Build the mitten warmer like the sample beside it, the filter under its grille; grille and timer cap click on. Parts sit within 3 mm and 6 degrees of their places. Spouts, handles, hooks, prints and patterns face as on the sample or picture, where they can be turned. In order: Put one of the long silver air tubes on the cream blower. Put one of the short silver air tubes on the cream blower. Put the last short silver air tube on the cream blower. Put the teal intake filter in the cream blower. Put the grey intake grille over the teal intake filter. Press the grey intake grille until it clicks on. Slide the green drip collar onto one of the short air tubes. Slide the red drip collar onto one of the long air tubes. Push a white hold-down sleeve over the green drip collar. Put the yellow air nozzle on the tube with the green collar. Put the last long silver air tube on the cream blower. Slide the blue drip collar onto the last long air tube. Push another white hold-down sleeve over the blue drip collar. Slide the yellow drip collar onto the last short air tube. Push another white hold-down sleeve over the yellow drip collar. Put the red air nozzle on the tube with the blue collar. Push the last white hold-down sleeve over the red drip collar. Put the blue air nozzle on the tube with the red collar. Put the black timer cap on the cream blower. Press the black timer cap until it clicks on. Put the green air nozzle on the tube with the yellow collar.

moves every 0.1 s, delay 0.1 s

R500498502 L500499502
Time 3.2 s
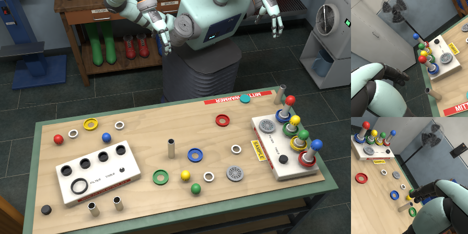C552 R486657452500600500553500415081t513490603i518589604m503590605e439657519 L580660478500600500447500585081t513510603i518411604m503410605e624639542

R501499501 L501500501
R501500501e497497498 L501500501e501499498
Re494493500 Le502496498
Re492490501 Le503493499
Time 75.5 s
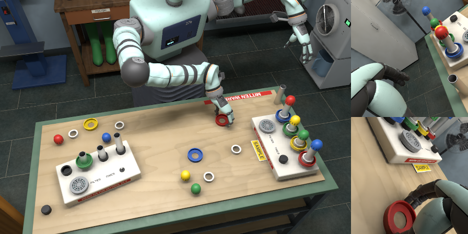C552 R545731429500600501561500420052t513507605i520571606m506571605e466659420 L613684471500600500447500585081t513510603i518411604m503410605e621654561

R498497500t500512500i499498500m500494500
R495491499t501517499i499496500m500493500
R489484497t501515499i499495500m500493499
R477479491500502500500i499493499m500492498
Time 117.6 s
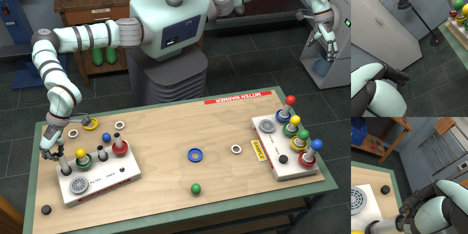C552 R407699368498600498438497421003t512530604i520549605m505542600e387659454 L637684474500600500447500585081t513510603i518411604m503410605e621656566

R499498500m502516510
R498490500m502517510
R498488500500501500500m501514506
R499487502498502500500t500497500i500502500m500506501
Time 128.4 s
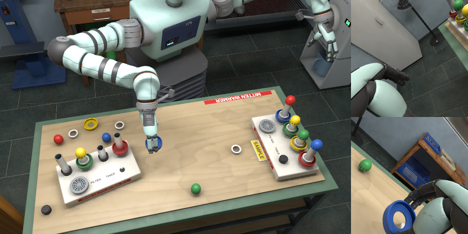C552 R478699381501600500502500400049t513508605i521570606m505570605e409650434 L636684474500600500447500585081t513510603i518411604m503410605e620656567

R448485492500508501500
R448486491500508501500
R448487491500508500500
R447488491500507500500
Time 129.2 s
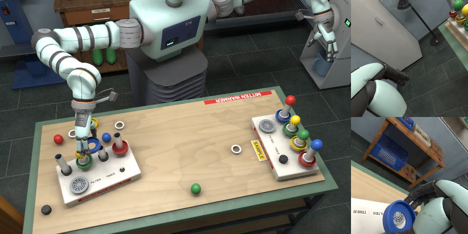C552 R431689372501600500479500402049t513508605i521570606m505570605e389657453 L636684474500600500447500585081t513510603i518411604m503410605e620656566

R449499491500506501500e493508508
R454504492500505500500
R467509495500504500500
R482510498
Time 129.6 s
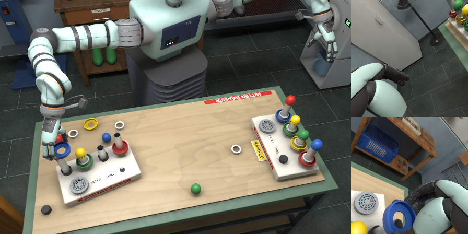C552 R409691368501600501471501404049t513508605i521570606m505570605e385660457 L636684474500600500447500585081t513510603i518411604m503410605e620656566

R493506500499501501500
hold
hold
hold
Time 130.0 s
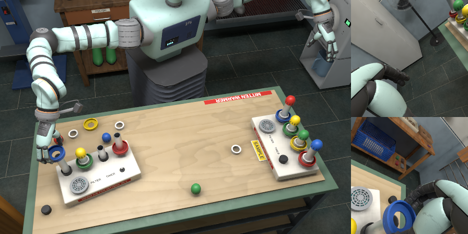C552 R406693368500600500469500405049t513508605i521570606m505570605e385660459 L636684474500600500447500585081t513510603i518411604m503410605e620656566

hold
hold
R501498502
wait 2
Rt500514498i499493499
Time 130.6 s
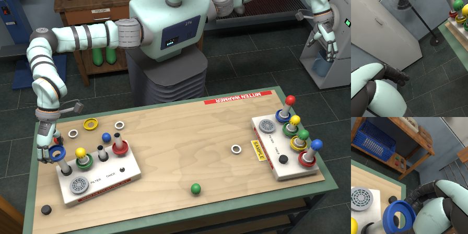C552 R406693368500600500469500405049t513508605i521570606m505570605e384660459 L636684474500600500447500585081t513510603i518411604m503410605e620656566

hold
hold
R501503501
R501508501500500499500
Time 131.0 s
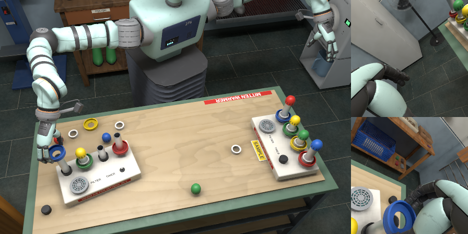C552 R407694368500600500469500405049t512508604i520569605m505570605e384660459 L636684474500600500447500585081t513510603i518411604m503410605e620656566

R500510501
R500511501
R500518502
R500525502
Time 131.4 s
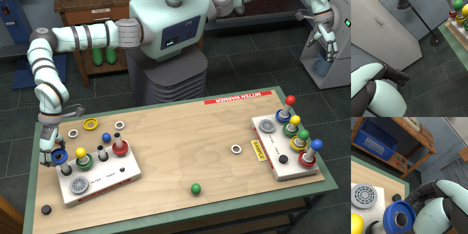C552 R407700368501600500469500405049t512508604i520569605m505570605e384660459 L636684474500600500447500585081t513510603i518411604m503410605e620656566

R499529501
R500528501t500511499i499495500m500494499
R500521501t500504500i500498500m500498500
R500512502t500499500i500501500m500501500e501502497
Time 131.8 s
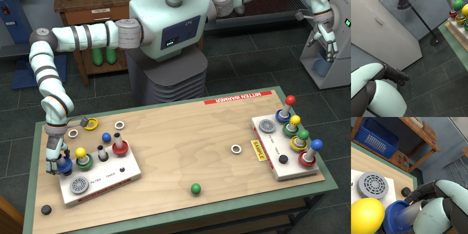C552 R407713368501600500469500405050t512508604i520570605m505570605e384660459 L636684474500600500447500585081t513510603i518411604m503410605e620656566

R500505502t500499500i500501500m500501500e500503498
Rt500499500i500502500m500502500
Rt500498500i500503500m500502500
Rt500495500i500506500m500506500
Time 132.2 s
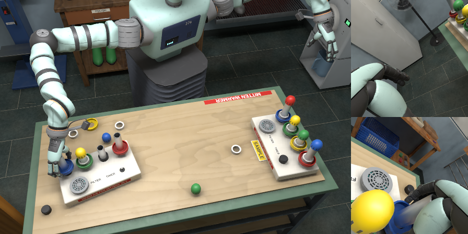C552 R407715368501600500469500405054t512506604i520572605m506572606e384661459 L636684474500600500447500585081t513510603i518411604m503410605e620656567

Rt500494500i500506500m500506500
Rt501496500
hold
R500493501
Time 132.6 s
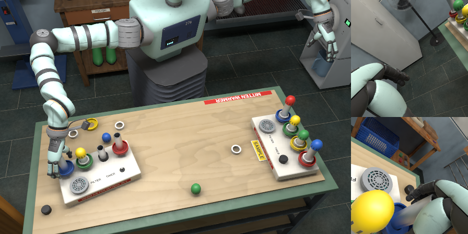C552 R407715368501600500469500405065t512500604i520578605m506578606e384661459 L636684474500600500447500585081t513510603i518411604m503410605e620656566

R500485501
R501473501500499500500t500506500i500495500m500495500
R503460502500498500500m500490500
R510455504500496500500t500506500i500495500m500495500
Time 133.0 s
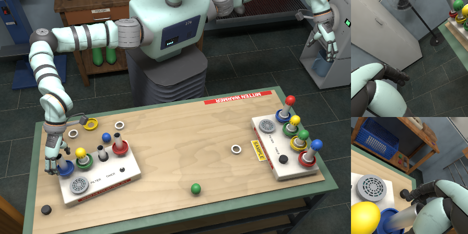C552 R407707368501600500470500404060t513503604i520575605m506576606e384661459 L636684474500600500447500585081t513510603i518411604m503410605e620656566

R521457505500495500500t500505500i500495500m500495500
R533467507500494500500t500501500i500499500m500499499
R544480509500494501500t500505500i500498500m500496499
R550491509500494500500t500502500i500498500m500498500
